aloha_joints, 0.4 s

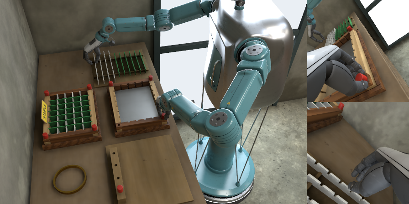R joints 63 21 -31 43 39 -55 -4, 696 -302 71, 0 0 -100, 99 13 0, 12, tips 15 33 124, 21 60 125, 4 60 125. L joints 78 58 -100 123 72 -36 -6, 367 137 74, -1 -2 -100, -30 96 -1, 13, tips 16 -30 124, 22 -59 126, 4 -58 125. Torso joints 319. Base. Camera 507 1091 1065, -7 -72 -69, -100 10 0
[1.359, 1.016, -1.750, 2.149, 1.250, -0.637, -0.112, 0.14, 0.016, -0.030, 0.124, 0.022, -0.059, 0.126, 0.004, -0.058, 0.125, 1.101, 0.358, -0.538, 0.744, 0.681, -0.963, -0.073, 0.12, 0.015, 0.033, 0.124, 0.021, 0.060, 0.125, 0.004, 0.060, 0.125, 0.319, 0.000, 0.000, 0.000]

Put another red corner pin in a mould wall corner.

[1.359, 1.017, -1.749, 2.149, 1.250, -0.638, -0.111, 0.18, 0.015, -0.028, 0.125, 0.022, -0.061, 0.126, 0.004, -0.061, 0.125, 1.101, 0.358, -0.538, 0.744, 0.681, -0.963, -0.073, 0.13, 0.015, 0.032, 0.124, 0.021, 0.060, 0.125, 0.004, 0.060, 0.125, 0.319, 0.000, 0.000, 0.000]
